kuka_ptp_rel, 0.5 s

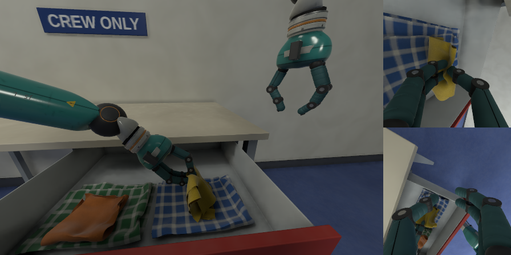R joints 122 81 -98 109 -78 82 20, 477 -285 926, -2 -9 -100, -85 -52 7, 29, tips 0 -24 145, 12 22 146, -12 23 146. L joints 88 50 -89 96 -69 25 -49, 473 -31 746, 0 -74 -68, -1 -68 74, 0, tips 0 8 147, 12 -7 148, -12 -6 148. Torso joints 413. Base. Head -6 20. Camera 193 -9 984, 93 -9 -34, -10 -99 0

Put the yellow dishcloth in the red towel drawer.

R: GRIP(29.3)
L: PTP_REL {A1 9.64, A2 -0.68, A3 -9.71, A4 1.19, A5 -8.67, A6 3.31, A7 14.53}
